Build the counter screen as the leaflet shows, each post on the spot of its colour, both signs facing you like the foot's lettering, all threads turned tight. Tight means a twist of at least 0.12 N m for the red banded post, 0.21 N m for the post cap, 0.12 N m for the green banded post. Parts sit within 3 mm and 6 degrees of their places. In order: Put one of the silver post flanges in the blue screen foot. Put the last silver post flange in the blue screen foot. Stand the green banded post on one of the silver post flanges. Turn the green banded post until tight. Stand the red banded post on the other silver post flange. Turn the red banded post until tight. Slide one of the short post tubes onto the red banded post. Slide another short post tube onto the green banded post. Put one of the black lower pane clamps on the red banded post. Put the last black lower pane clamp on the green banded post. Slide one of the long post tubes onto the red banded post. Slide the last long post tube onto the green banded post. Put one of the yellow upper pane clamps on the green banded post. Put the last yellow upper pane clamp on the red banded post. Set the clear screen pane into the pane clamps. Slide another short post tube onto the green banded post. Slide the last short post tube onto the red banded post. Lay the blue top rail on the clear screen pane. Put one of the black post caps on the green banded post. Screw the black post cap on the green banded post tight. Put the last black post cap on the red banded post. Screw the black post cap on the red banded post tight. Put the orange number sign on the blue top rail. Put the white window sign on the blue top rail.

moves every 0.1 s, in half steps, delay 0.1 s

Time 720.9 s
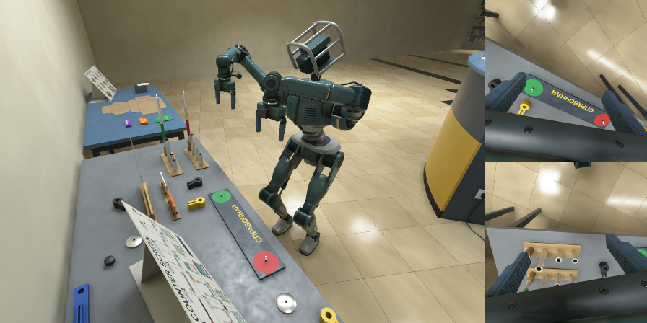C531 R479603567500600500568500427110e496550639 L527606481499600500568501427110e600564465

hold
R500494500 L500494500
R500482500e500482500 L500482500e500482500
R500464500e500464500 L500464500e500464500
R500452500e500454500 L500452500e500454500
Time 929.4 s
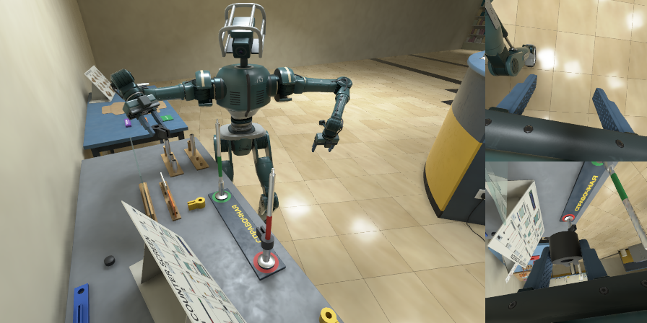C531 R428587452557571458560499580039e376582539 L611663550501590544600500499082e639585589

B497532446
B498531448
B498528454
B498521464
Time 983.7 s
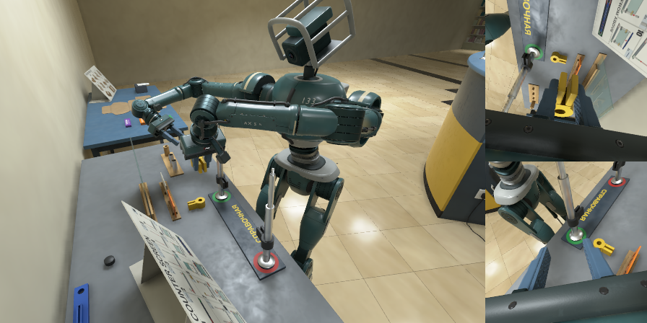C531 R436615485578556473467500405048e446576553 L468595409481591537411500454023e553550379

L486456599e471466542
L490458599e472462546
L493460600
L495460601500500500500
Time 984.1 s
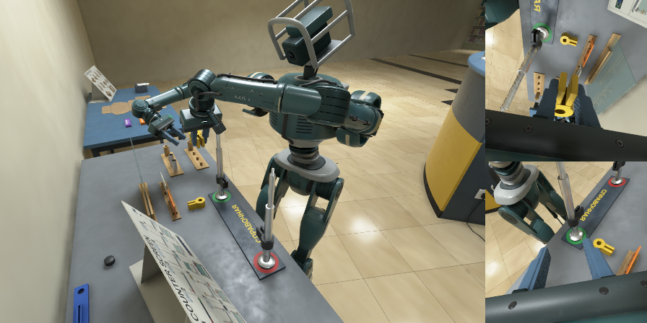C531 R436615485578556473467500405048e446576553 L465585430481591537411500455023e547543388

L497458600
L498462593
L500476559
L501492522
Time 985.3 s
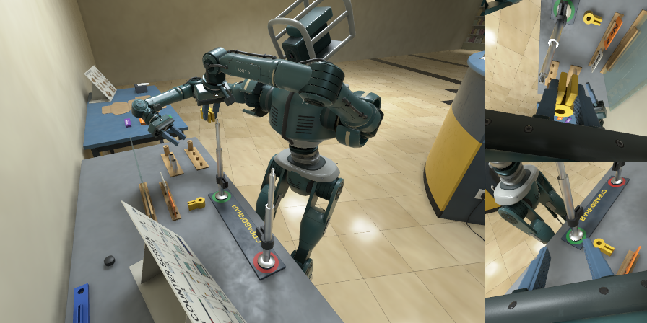C531 R436615485578556473467500405048e446576553 L473577457480591537411499454023e546534396

L533512514e515492489
L518516505502500499500e507500492
L505518502
L500520500
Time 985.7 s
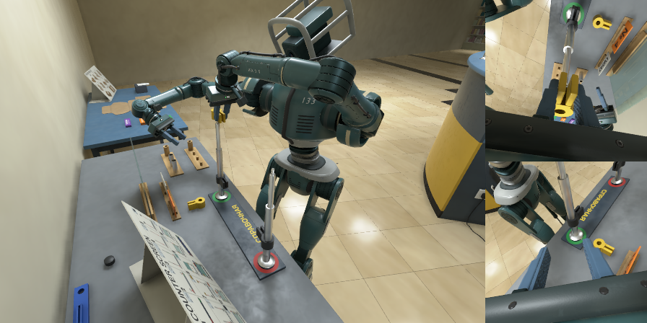C531 R436615485578556473467500405048e446576553 L480579460480591537411499454023e549532393

L500524500
L500524500
L500522500
L500514500
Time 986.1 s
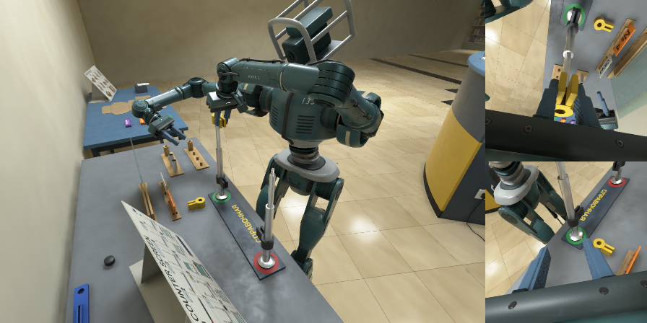C531 R436615485578556473467500405048e446576553 L480584461481591538411500454023e549533392

hold
hold
L502534499
L502570499e489520494
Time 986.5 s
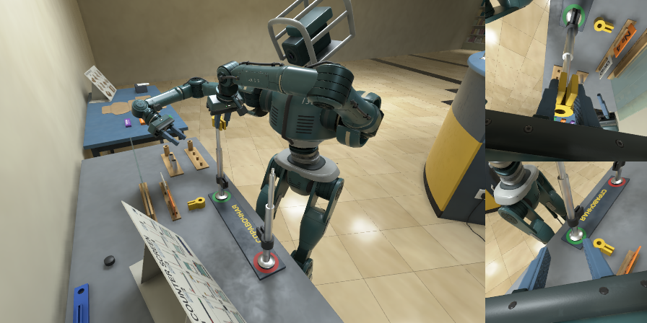C531 R436615485578556473467500405048e446576553 L480586461480591538411500454023e548534392

L502586499e486526493
L502582499e485528496
L502574499e486528498
L502564499e487524499
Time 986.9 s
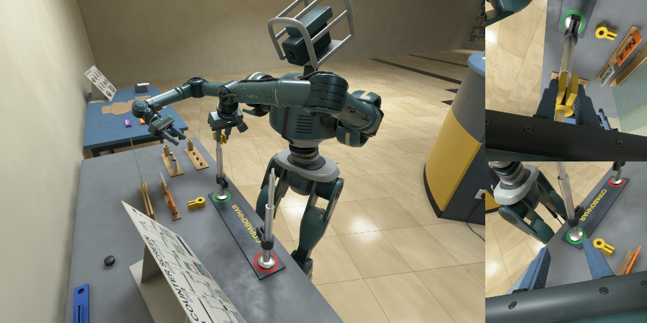C531 R436615485578556473467500405048e446576553 L480602461480590538411500454023e546540390

L502544499e489518500
L502526499e494510501
L502512499
hold
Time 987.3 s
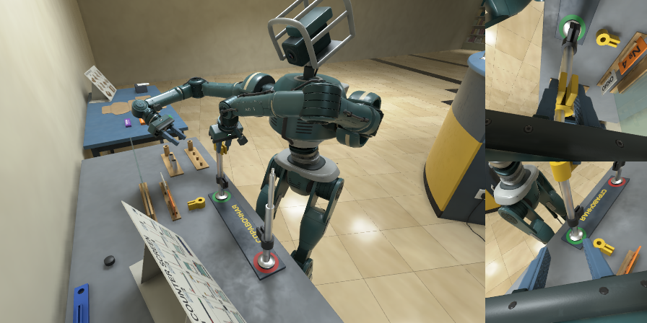C531 R436615485578556473467500405048e446576553 L480612461480590538411500454023e544543390

hold
R502504481502488510508 L502508499497502497533
R506508464504476518500 L503504497
R507516453505470522500 L506482489499500498500
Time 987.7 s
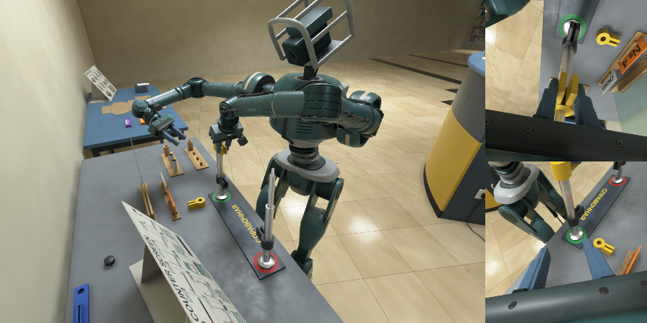C531 R436615484577559476470500405049e446576552 L480612461480590538411500455026e544544390

R508524455505470522500 L508452479
R508532455504470523500 L512440477
R506542455502472523500 L517444475e532474483
R504552454500472524500 L544458462e552474470
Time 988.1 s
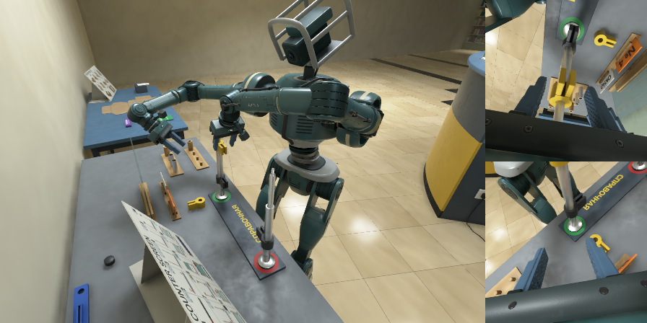C531 R438620474570571495492500400056e441578541 L482604457481591538411500455056e548541388

R505560454497470523500 L573470452e574482451
R507568453497470523500 L587478445e589488444
R505576454497472523500 L591480443e595492448
R504586454496472524500 L591480443e599500453
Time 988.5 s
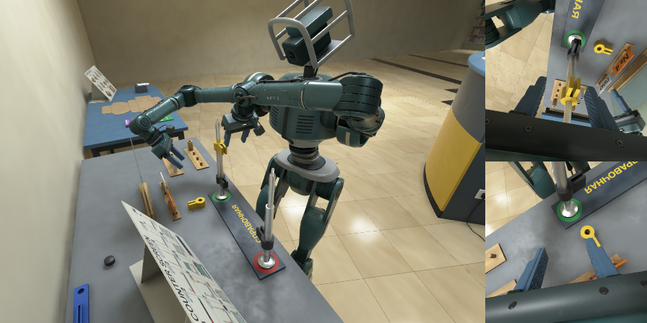C531 R439632464556582508514500401056e438580529 L495597448480591537411500454056e562537379

R502592455495472522500 L590478446e603506460
R504596454492472521500 L590478446e607510465
R503592459493476519500 L589480444e609518470
R502558475495486513500 L589480444e613522477
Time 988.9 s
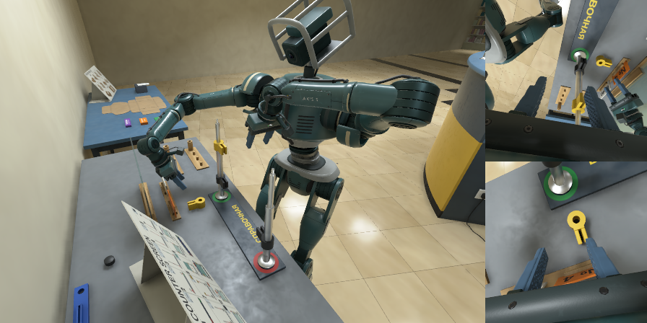C531 R440652454540591514535500406056e437586518 L514592436480591537411499454056e584538370

L589480444e615528487
L590478446e618532495
L590478446e614538503
L589480444502502499500e611546511
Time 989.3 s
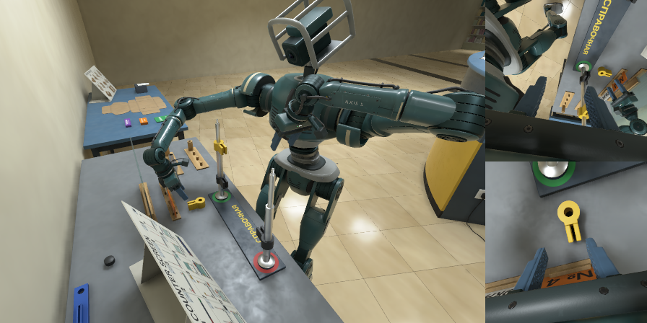C531 R440659451534593515540500409056e438589514 L533588424480591537411499454056e609543366

L591480443e606550520
R500500500 L591478443
L589478444
L588480442
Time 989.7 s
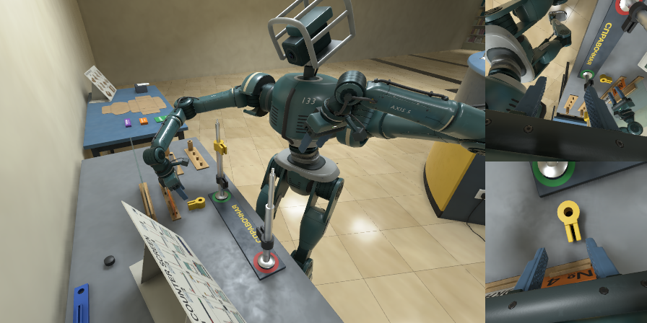C531 R440659451534593514540500408056e438589514 L552584412480590538411499455056e632554370

L583480447
L553488467
L518496487
L501500497
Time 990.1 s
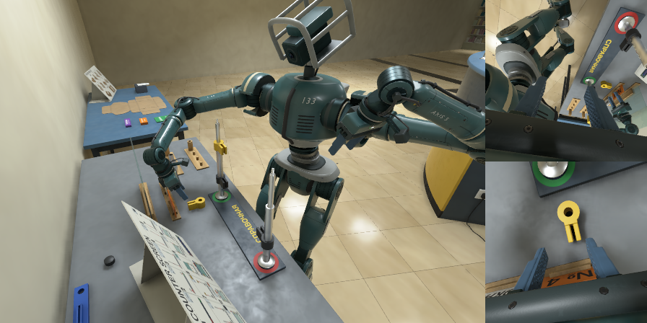C531 R440659451534593515540500408056e438589514 L568580402480590538411499454056e646564377

hold
R501504497500498500500
R511528491
R522554486502498499500
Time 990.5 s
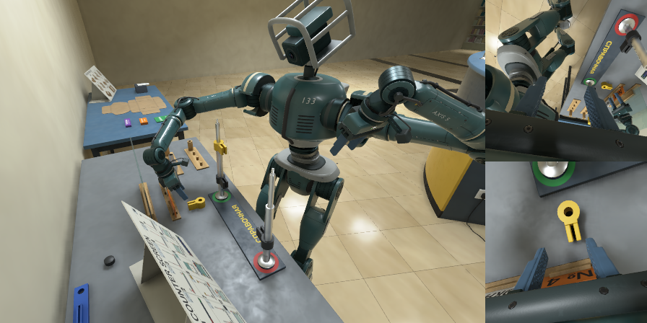C531 R440659451534593515541500409056e438589514 L568580401481591538411500455056e646564377

R527564492502498499500
R525562502
R519550509
R512536508
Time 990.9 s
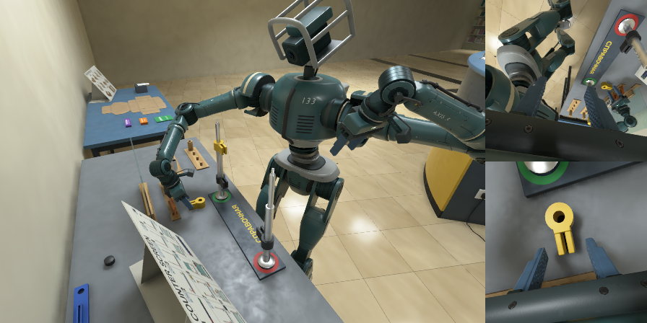C531 R445671449534593516542500409056e439595511 L568580401481591538411500455056e646564377

R506518504
hold
R500500500
hold
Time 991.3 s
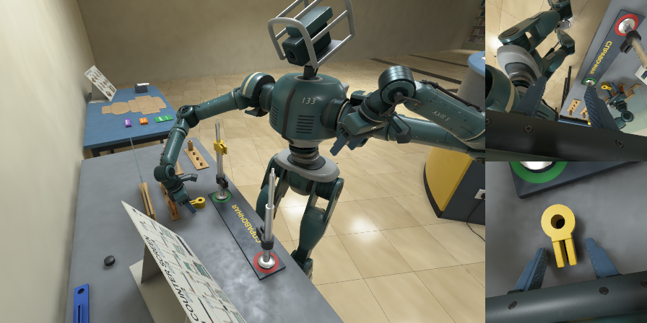C531 R447676450534593516542500409056e440597511 L568580401481591538411500455056e646564377

R500500500500500500460
R500500500500500500460
R500500500500500500460
R500500500500500500460
R500500500500500500464
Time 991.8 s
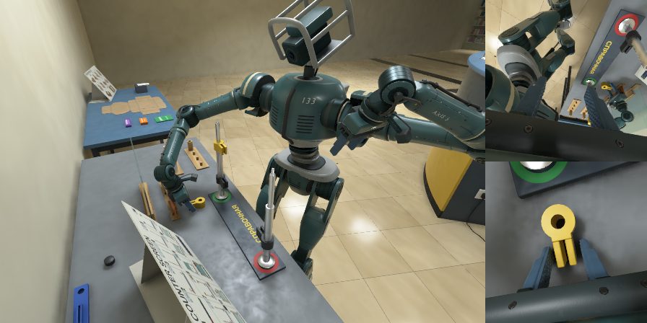C531 R447676450534593516542500409035e440597511 L568580401481591538411500455056e646564377

hold
hold
hold
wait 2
R500476500
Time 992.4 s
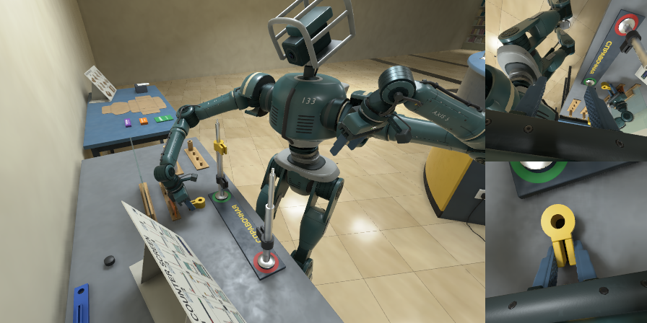C531 R447676450534593516542500409023e440597511 L568580401481591538411500455056e646564377

R500452500
R499438498e491468513
R503438497e492468510
R518424487502508499500e493468508
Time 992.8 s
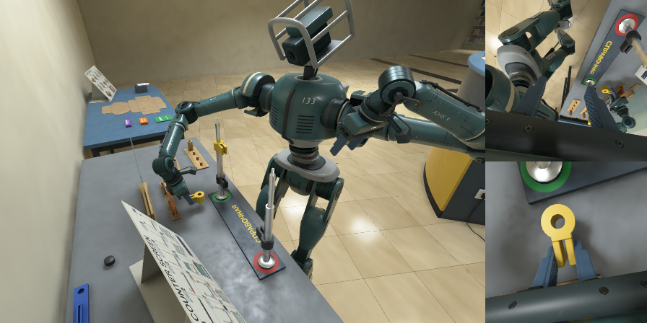C531 R447666450533593515542500409023e439593513 L568580401481591538411500455056e646564377

R535412475502518499500e494468505
R543404469500522500500
R543404469500524500500
R545406469499524498500
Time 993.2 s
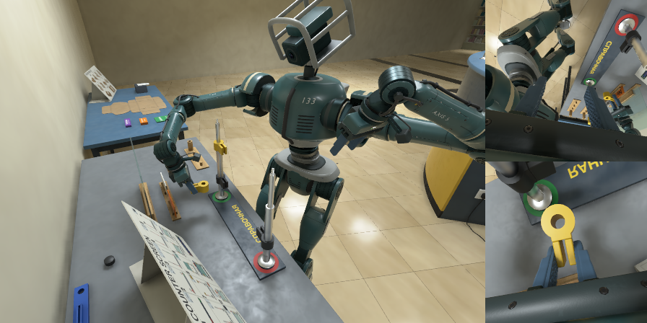C531 R454648445535593511530500405023e437586514 L568580401481591538411500455056e646564377

R547406468499524498500
R549406467500524500500
R549408467500526500500e498462477
R551410466502528499500
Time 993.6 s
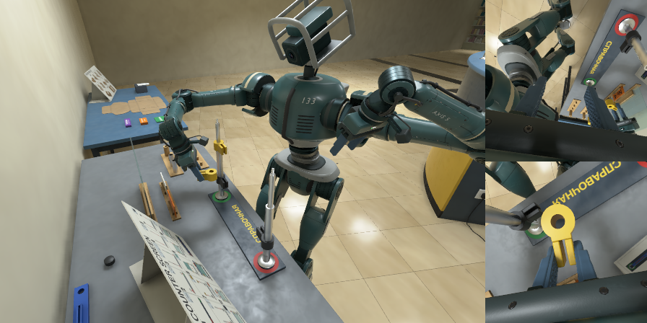C531 R464627439537593504512500401023e436580513 L568580401481591538411500455056e646564377

R553412463500528500500
R555414462500528500500
R556414459499530498500
R558416458500532500500
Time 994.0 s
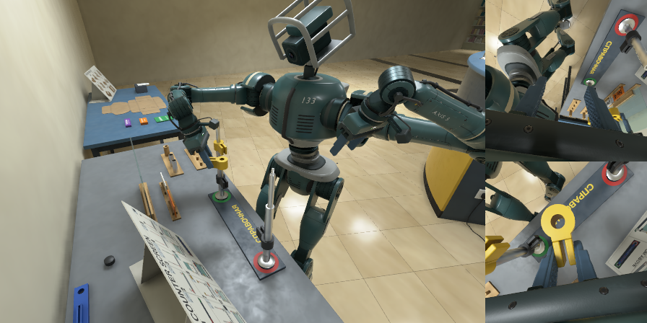C531 R476609431537593497491500400023e437572507 L568580401481591538411500455056e646564377

R560418457500534500500e511450457
R565422455500534500500e515446456
R567428454500536500500
R568434452500538500500
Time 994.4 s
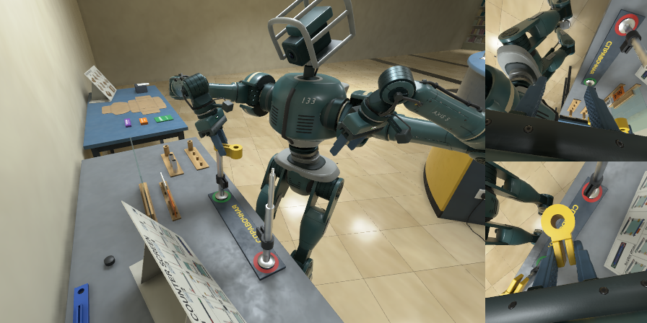C531 R489592422535593488467500406023e439562497 L568580401481591538411500455056e646564377

R566442452499538498500
R566450452497538499500
R567458454498536501500
R561470461500530500500e538446463
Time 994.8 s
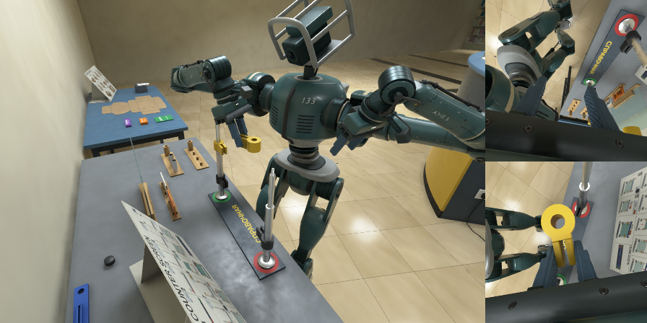C531 R504580412530593478442500419023e445552486 L568580401481591538411500455056e646564377

R551480468500524500500e549404496
R546484470499524498500e569368517
R553484467499528498500e606350520
R563488460499534498500e641358511
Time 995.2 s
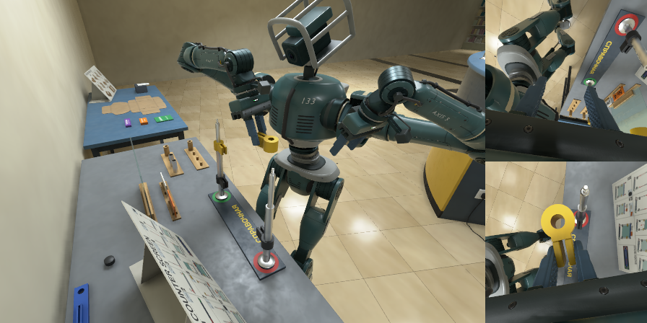C531 R515576405526593474427501431023e456532483 L568580401481591538411500455056e646564377

R567496454498538501500e663382501
R567504454498536501500e665416491
R543504469498524501500e615456492
R516502486e548484498
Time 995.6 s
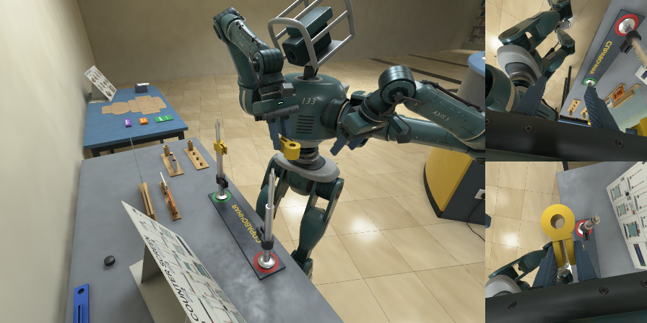C531 R529577396518593468412500452023e488507482 L568580401481591538411500455056e646564377

R499500498499502498500e507498501
Re498500501
hold
hold
